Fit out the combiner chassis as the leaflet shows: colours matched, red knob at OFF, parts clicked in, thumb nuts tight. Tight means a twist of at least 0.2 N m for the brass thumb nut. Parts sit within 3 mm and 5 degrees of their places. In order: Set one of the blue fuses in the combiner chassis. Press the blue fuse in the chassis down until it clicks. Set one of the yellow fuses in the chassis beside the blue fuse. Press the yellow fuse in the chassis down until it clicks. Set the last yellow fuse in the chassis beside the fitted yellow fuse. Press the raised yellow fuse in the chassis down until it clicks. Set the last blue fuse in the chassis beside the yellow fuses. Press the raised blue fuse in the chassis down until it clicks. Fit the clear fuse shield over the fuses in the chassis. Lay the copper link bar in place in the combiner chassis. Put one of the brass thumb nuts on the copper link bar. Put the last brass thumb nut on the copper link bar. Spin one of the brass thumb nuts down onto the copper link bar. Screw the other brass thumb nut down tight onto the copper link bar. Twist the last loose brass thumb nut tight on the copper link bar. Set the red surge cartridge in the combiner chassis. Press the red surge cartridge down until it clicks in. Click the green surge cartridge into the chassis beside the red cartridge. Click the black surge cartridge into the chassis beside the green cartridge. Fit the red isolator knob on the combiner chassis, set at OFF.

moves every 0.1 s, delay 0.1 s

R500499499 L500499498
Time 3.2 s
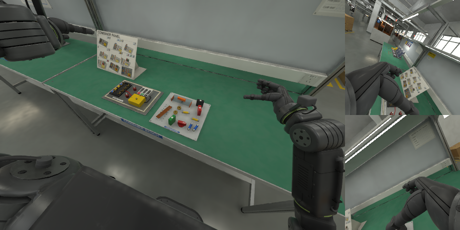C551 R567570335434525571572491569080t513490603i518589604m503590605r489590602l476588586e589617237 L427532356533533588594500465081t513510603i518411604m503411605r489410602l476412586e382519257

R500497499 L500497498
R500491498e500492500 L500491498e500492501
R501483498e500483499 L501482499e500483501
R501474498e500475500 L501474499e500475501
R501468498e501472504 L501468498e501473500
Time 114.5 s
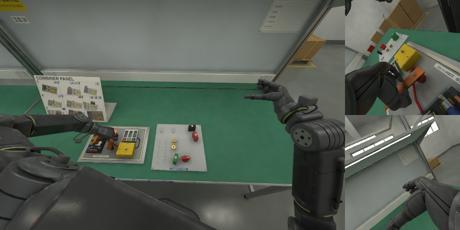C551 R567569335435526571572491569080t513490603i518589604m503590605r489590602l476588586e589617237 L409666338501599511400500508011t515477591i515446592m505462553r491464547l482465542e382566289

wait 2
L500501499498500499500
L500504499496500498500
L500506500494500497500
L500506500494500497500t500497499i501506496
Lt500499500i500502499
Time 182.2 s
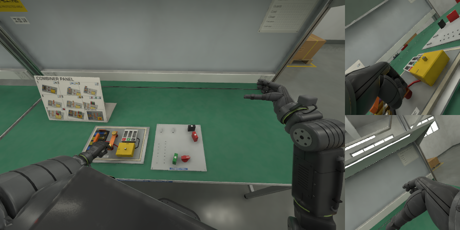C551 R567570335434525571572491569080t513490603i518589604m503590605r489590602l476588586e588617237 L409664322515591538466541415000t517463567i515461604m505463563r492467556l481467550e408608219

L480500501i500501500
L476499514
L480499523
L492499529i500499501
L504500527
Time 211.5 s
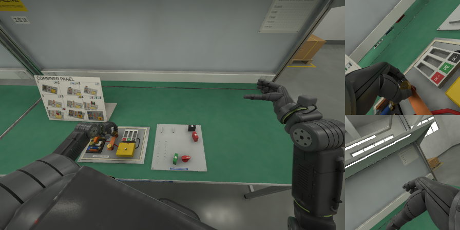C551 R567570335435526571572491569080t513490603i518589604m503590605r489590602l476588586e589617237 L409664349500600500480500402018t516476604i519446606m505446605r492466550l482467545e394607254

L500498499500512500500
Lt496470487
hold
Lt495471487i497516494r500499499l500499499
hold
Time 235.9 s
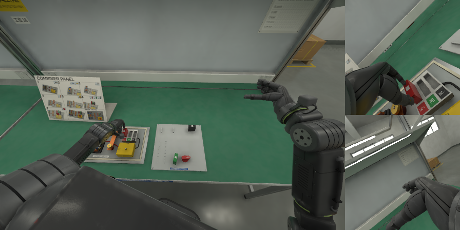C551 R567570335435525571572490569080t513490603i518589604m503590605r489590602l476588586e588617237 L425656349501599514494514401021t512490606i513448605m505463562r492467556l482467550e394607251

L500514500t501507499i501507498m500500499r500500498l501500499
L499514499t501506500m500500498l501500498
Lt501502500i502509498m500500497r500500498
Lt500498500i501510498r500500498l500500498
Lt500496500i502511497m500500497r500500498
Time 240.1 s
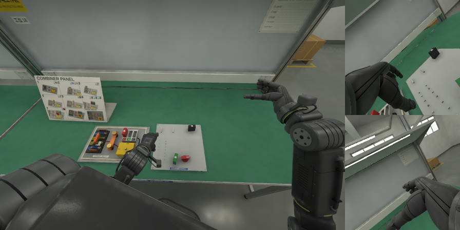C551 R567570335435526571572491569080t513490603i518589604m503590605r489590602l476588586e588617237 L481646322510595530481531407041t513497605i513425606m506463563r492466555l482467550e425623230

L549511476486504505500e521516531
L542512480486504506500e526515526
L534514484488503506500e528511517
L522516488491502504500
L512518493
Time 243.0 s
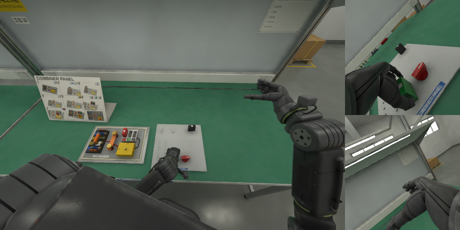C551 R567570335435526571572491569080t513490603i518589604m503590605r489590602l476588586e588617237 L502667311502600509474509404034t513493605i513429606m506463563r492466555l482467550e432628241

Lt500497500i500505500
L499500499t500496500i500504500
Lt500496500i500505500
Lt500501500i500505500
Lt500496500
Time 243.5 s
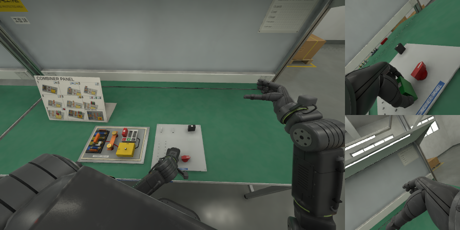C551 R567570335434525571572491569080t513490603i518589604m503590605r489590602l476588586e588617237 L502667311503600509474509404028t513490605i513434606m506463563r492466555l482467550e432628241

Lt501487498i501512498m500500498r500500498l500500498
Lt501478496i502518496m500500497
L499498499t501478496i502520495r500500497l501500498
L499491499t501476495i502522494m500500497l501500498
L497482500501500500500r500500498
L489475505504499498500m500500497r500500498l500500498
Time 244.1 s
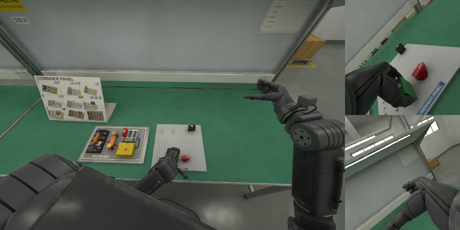C551 R567570335434525571572491569080t513490603i518589604m503590605r489590602l476588586e588617237 L501664311503600509474509404026t512488604i512436605m506463558r492466552l483467547e432628241

L478472510508498496500r500500498l500500498
L465472516512497493500
L455473521514497491500m500500497r500500498l500499498
L448477525513496490500e451478496
L444481527511495491500e452475499
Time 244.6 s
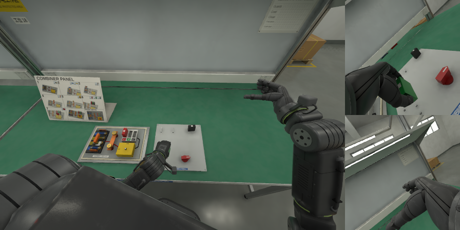C551 R567570335434525571571491569080t513490603i518589604m503590605r489590602l476588586e588617237 L487653319512596525480527406026t512488604i511436605m506463554r492467549l482466544e417622239

L442487529508494493500m500499498r500499499l500499499e456475503
L442491530505494495500
L442494531501494496500
L442496531499494497500
L442499532496494500500t501477495r499499499l500499499
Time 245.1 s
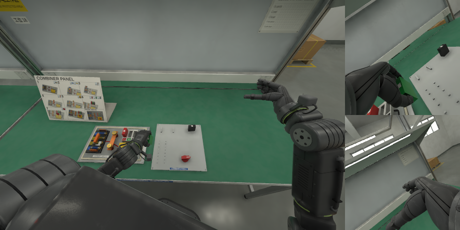C551 R567570335434525571571491569080t513490603i518589604m503590605r489590602l476588586e588617237 L462649333518593531490533406026t512488604i511436605m506462552r492466548l482466543e399611243

L443501532493494503500e467470530
L446503531489494507500e469469539
L451505529486494510500e474469544
L459507524486495511500e482474541
L467508519488496510500e489480534
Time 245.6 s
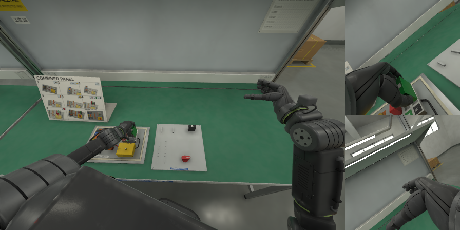C551 R567570335435526571572491569080t513490603i518589604m503590605r489590602l476588586e589617237 L439651346507598517496517402026t512488604i511436605m506462552r491465547l482465542e387598258

L479510512492497507500e496490522
L489511506
L496509501
hold
hold
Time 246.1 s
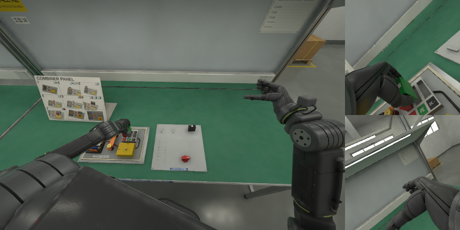C551 R567570335435526571572491569080t513490603i518589604m503590605r489590602l476588586e588617237 L433656349501600510498510401026t512488604i511436605m506462552r491465547l482465542e386596264

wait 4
L501499498
hold
Lt500477495r500499500
L501499499
hold
hold
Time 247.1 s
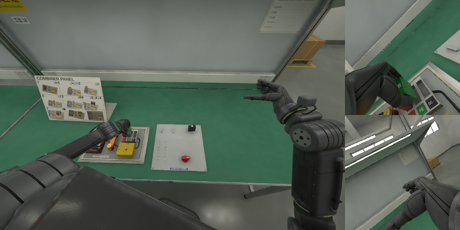C551 R567570335435526571572491569080t513490603i518589604m503590605r489590602l476588586e588617237 L433656349501600510498510401026t511488604i511436605m506462552r491464547l482465542e386596264

L501504499498500500500
L501509499
L501512500498500499500
L501512499
L501511499
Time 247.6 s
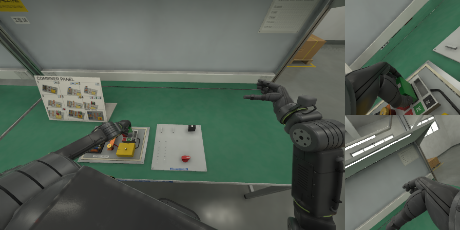C551 R567570335435526571572491569080t513490603i518589604m503590605r489590602l476588586e588617237 L433660349501600507498507400026t511488604i511436605m506462552r491464547l482465542e387598264

L501511499
L500512499
L499514499
L499515499
L499517499
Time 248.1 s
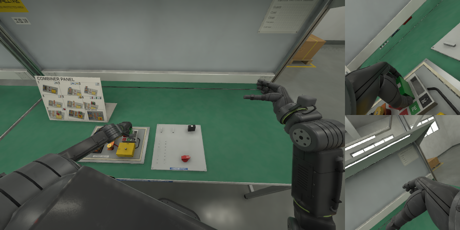C551 R567570335434525571572491569080t513490603i518589604m503590605r489590602l476588586e588617238 L433663350502600508498508400027t511489604i512437605m506462552r491464547l482465542e389601265

L499517499t503476495
hold
hold
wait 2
L499504499t502488499i502511499
L499498499t500501500i500501500
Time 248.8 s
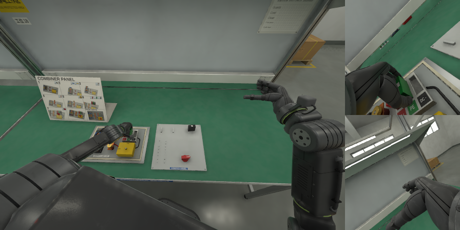C551 R567570335434525571572490569080t513490603i518589604m503590605r489590602l476588586e588617238 L433665351501600509498509400026t511488604i511436605m506462552r491464547l482465542e389601265

L499497500i500499500
L500496500t500502500i500499500
L500490499t500501500i500498500
L502482498501501500500t500499500i500499500
L509477499504504500500t500504500i500494500m500501502r500500501l500501501
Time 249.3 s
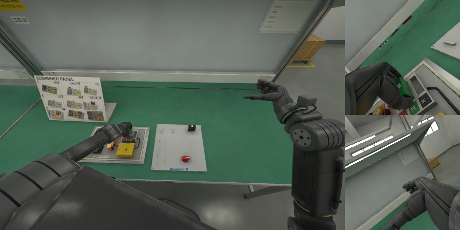C551 R567570335435526571572491569080t513490603i518589604m503590605r489590602l476588586e588617237 L433662349502600507498508400031t511492604i511434605m506462552r491464547l482465542e388599264

L518478500507507501500t501508500i500491500m500501505r500500503l500501503e496495502
L528480501510511501500t502506500i501492500m500500506r500501503l501502505e501502502
L535482501513514502500t501502500m500500505r500502505l500501503e505508501
L539484501514515502500m500500505r500501504
L541485502514516503500r500499503l500500501
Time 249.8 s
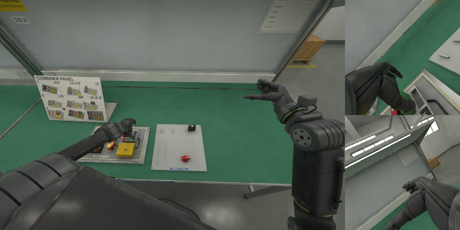C551 R567570335435526571572491569080t513490603i518589604m503590605r489590602l476588586e588617237 L443653350502598520483520403041t512497604i512425605m506463559r492466552l482467547e389600264

L543487502512517503500r500500502
L545489503510519504500l500500501
L546491503507520504500l500500501
L546493504504520504500r500501501l500500501
L545495504501521504500t501500500l500500501
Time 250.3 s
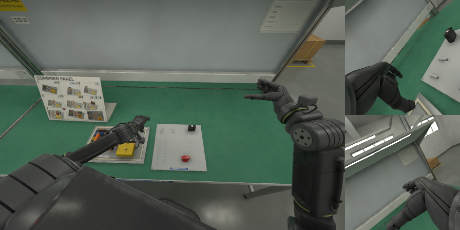C551 R567569335435526571572491569080t513490603i518589604m503590605r489590602l476588586e588617237 L463648353503594535457533416041t512497604i512425605m506463562r492466555l482467548e394604272

L544497504498521505500r500500501l501500501
L543498505497521505500
L543499505496521504500
L542499505496521503500l500500501
L542499504496521503500
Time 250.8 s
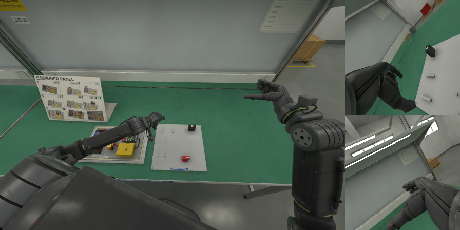C551 R567569335435526571572491569080t513490603i518589604m503590605r489590602l476588586e588617237 L482647355507595531431527433041t513497604i512425605m506463562r492466556l482467549e401603288

L543499504496521503500
L543500504495520503500
L544501505494520503500
L544502505493520503500
L545503506493520503500
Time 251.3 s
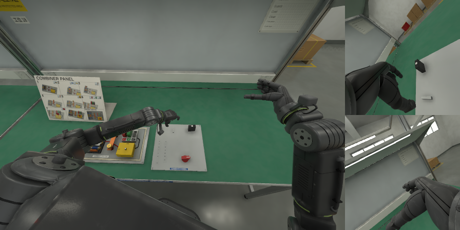C551 R567569335435526571572491569080t513490603i518589604m503590605r489590602l476588586e588617237 L502648357510597521412519456041t513497604i512425605m506463562r492466556l482467550e413601304

L545503506492520503500
L546504506492519503500
L545504505491518503500
L540506504492516502500
L532509503493513501500
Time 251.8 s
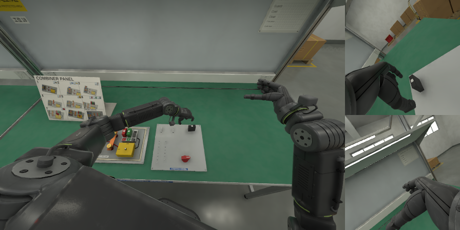C551 R567569335435526571572491569080t513490603i518589604m503590605r489590602l476588586e588617237 L519650359509599508403511479041t513497604i512425605m506463562r492466556l482467550e430600314

L520513501496509501500
L510515500
L502511499
hold
L499501499
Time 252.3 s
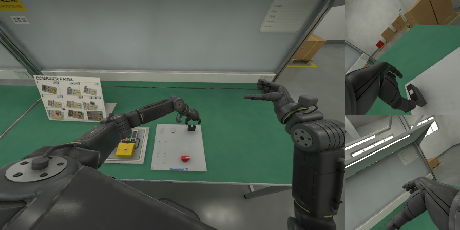C551 R567569335435526571572491569080t513490603i518589604m503590605r489590602l476588586e588617236 L528656360508600500401508492041t513497604i512425605m506463562r492466556l482467550e443601316

hold
hold
L499510499500500499500
L498521498
L498528498
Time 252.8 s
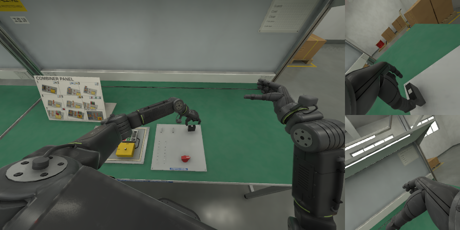C551 R567569335434526571572491569080t513490603i518589604m503590605r489590602l476588586e588617236 L528658360508600500401508492041t513497604i512425605m506463562r492466556l482467550e444601316

L499526498501501500500t500496500i500505500
L499518499t500494500i500507500
L500510499t500494500
Lt500495500i500506500
Lt500496500i500505500
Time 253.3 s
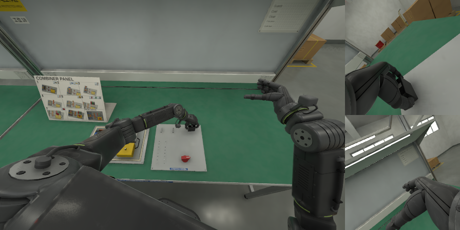C551 R567569335435526571572491569080t513490603i518589604m503590605r489590602l476588586e588617236 L528667360509600501401509493031t513491604i512432605m506463562r492466556l482467550e448604313

Lt500496500i500505500
Lt500500501i500501500
Lt500492500i501508500r500500499l500500499
Lt501484498i502516498m500500497r500500497l500500498
Lt501478496i502521496
Ll501500498
Lt502477495i503522494m500500497r500500498l501499498
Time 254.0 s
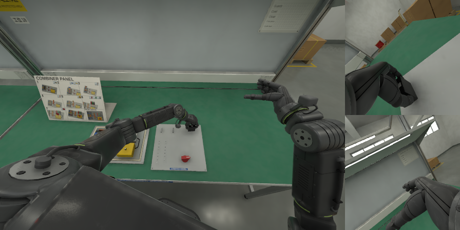C551 R567569335434526571572491569080t513490603i518589604m503590605r489590602l476588586e588617236 L528667360509600501401509493026t513488604i512436605m506463559r492466553l482467548e448604313

Lr500500498
Lm500500497r500500498l500500498
L499499499
Lm500500498r500500498l500500498
hold
Lm500500498r500500498l500499498
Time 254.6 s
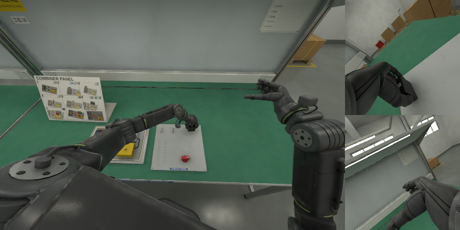C551 R567569335434526571572491569080t513490603i518589604m503590605r489590602l476588586e588617236 L528667360509600501401509493026t513488604i514436605m506463555r492466550l482466545e448604313

hold
hold
L499491499m500499499r500499499
L497482499501499499500
L490476498502495499500
L481475496504492499500
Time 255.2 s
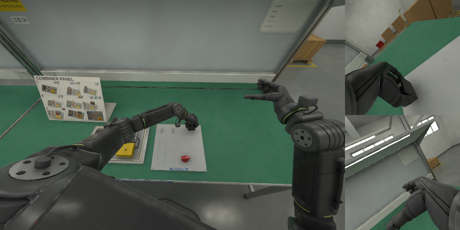C551 R567569335434525571572491569080t513490603i518589604m503590605r489590602l476588586e588617236 L527662360509600502401509491026t513488604i514436605m506462553r492465548l482465543e444604314

L470477494506487498500r499499499e453493495
L462479492507484497500
L459481491508482496500
L458483491508482496500
L458486492507482496500
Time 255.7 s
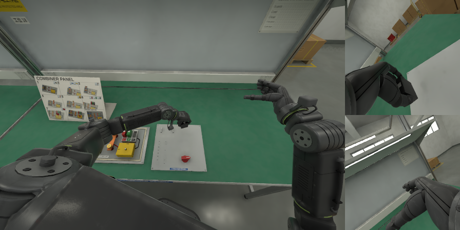C551 R567570335434526571571491569080t513490603i518589604m503590605r489590602l476588586e588617236 L512654358511598515406515469026t513488605i514436605m506462553r491465547l482465543e421602308

L458488492506481496500
L459491493505480496500
L459493493505480496500t503477495r500499500
L459496493504480496500
L460498493504480496500
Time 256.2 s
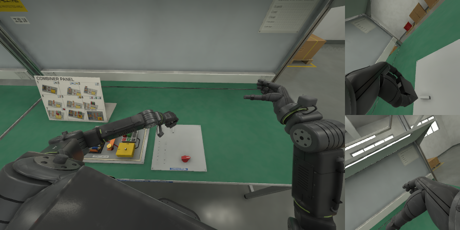C551 R567570335434526571571491569080t513490603i518589604m503590605r489590602l476588586e588617236 L494649356511596526420524445026t514488605i514436605m506462553r491464547l482465543e406603295

L460499494503479496500
L460500494503479496500
L459500494503479496500
L459501493503479496500
L458501493501479496500
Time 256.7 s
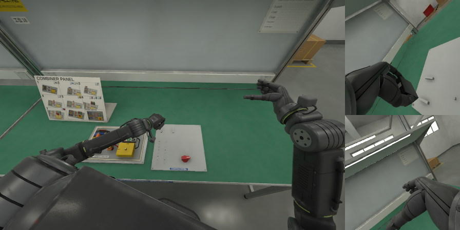C551 R567570335434526571571491569080t513490603i518589604m503590605r489590602l476588586e588617236 L478649354509594533440532426026t514488605i514436605m506462553r491464547l482465543e399605282

L457502493499479496500
L456503494497479496500
L457504495494480497500
L458505495491481498500
L459505495489482498500
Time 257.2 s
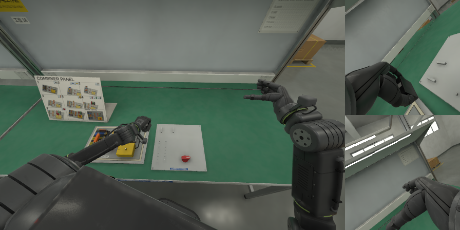C551 R567570335434526571571491569080t513490603i518589604m503590605r489590602l476588586e588617237 L458650351505595530470530410026t514488605i514436605m506462553r491464547l482465543e393605267

L460506495487482499500
L462507496486483500500e489487502
L466508496487485500500
L471509497488487501500
L480511497492491501500
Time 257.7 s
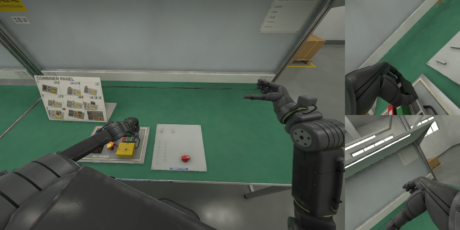C551 R567570335434526571572491569080t513490603i518589604m503590605r489590602l476588586e588617237 L442653349502599513493513401026t514488605i514436605m506462553r491464547l482465543e388599266

L489513498
L496510498
hold
hold
hold
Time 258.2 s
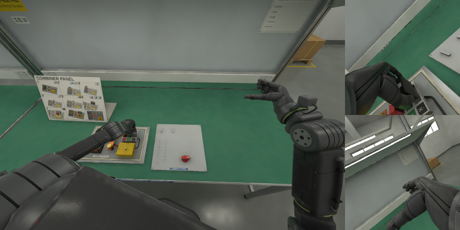C551 R567570335435526571572491569080t513490603i518589604m503590605r489590602l476588586e588617237 L439656349501600509497509400026t514488605i514436605m506462553r491464547l482465543e389600266

L501503499499499500500
L502507499499499501500
L502510499
L501510499
L500511498
L500511498
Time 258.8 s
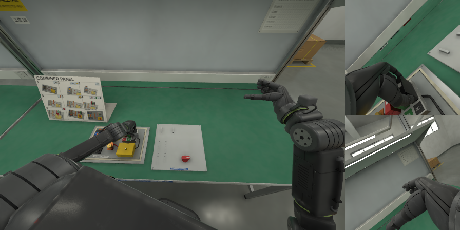C551 R567570335435526571572491569080t513490603i518589604m503590605r489590602l476588586e588617237 L440660349500600508497508400026t514488605i514436605m506462553r491464547l482465543e391602266

L500512499
L500514499
L500515499
L499518499
Lt501477495
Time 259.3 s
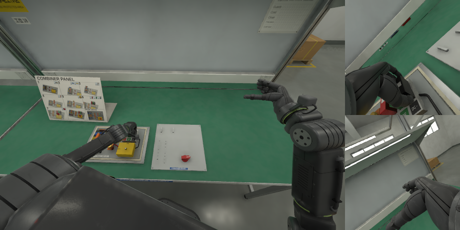C551 R567570335434525571572490569080t513490603i518589604m503590605r489590602l476588586e588617238 L440663350500600509497509400026t513488604i513436605m506462553r491464547l482465543e392605267

L499516499
hold
hold
hold
L499504499t501489499i501511499
L499499499t500501500i500501500
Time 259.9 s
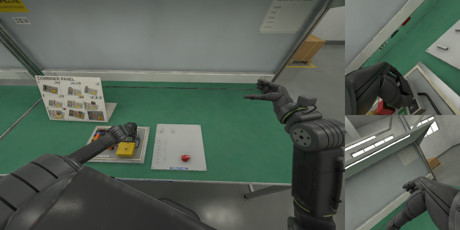C551 R567570335434525571572490569080t513490603i518589604m503590605r489590602l476588586e588617238 L440664350500600509497509400026t512487604i513435605m506462553r491464547l482465543e392605266

L499497500i500499500
L500497499t500502500i500499500
L500491498t500501500i500498500
L500484498t500501500i500497500
L500479499t500505500i500494500m500501503r500502502l500500501e491488505
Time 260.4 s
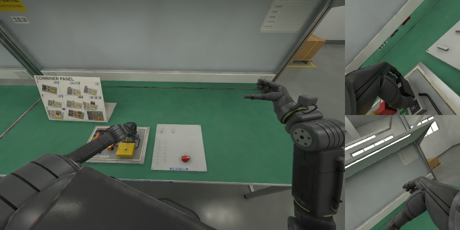C551 R567569335435526571572491569080t513490603i518589604m503590605r489590602l476588586e588617237 L440661349500600508497508400031t512491604i513432605m506462553r491464547l482465543e391603265

L500479499m500500505r500502503l500502505
L500486499t500503500m500500505r500501506l500501503
Lm500500505
Lm500501504r500501503l500500501
Lm499501504r500500502
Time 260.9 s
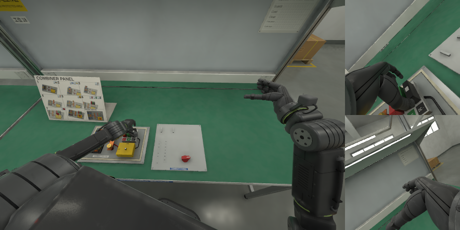C551 R567569335435526571572491569080t513490603i518589604m503590605r489590602l476588586e588617237 L440656349500600508497508400037t512495604i513428605m506463560r491466553l481466547e389600266

Lr500500502l500500502
Li500499500m500500501
Lt500502501i500497501m500500504l501500501
Lt500506501i502492501m499496519
Lt500511500i505489500m499476537
Lt500512498i505490499m500454536l500500501
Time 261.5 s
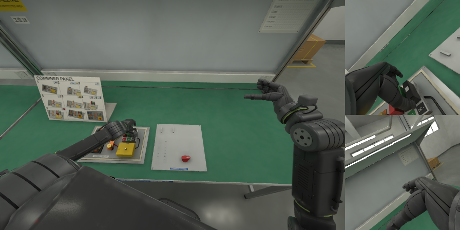C551 R567569335435526571572491569080t513490603i518589604m503590605r489590602l476588586e588617237 L440656349500600508497508400050t512501605i515419606m504459584r491466555l482467549e389600266

Lt500509498i502493498m501456521
Li503495499m501469505
hold
Lm500494500
hold
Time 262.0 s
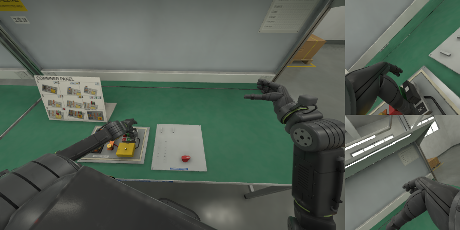C551 R567569335435526571572491569080t513490603i518589604m503590605r489590602l476588586e588617237 L440656349500600508497508400081t512510603i520411604m505410605r491466555l482467549e389600266

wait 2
L505498497500505500500t500490502i500505501m500505500l501501501
L509497495499510500500t500484502i500511501m500511500
L515495492498516501500t500484501i500512501m500512500
L518494490498519501500t500489500i500511500m500512500
L521493490498521501500t500490500i500511500m500512500
